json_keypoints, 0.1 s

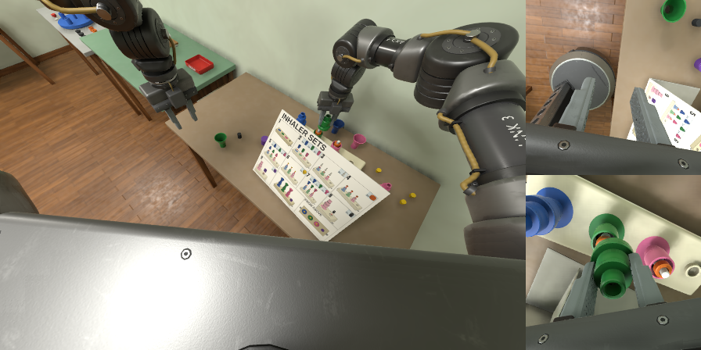R 659 -199 1019, 0 0 -100, 0 -100 0, 34. L 471 262 1170, 0 0 -100, 71 -71 0, 40. Camera 115 7 1540, 47 4 -88, 9 -100 0
{"right": {"points": [659.0, -199.2, 1139.3, 658.6, -171.7, 1019.4, 658.5, -226.1, 1019.3]}, "left": {"points": [470.5, 262.0, 1290.3, 492.1, 240.7, 1170.4, 449.7, 283.0, 1170.3]}}

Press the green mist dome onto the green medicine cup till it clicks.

{"right": {"points": [662.8, -187.7, 1132.1, 662.7, -165.5, 1012.2, 662.6, -209.2, 1012.1]}, "left": {"points": [470.1, 260.9, 1290.7, 491.7, 239.7, 1170.8, 449.2, 281.9, 1170.6]}}
